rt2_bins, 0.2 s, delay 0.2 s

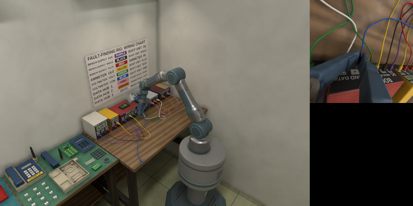R 604 34 55, 0 34 -94, 2 94 34, 8. Base. Camera -512 1146 1087, 56 -66 -51, -77 -64 -1

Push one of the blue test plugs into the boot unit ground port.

0 128 128 128 128 128 128 235 128 128 128
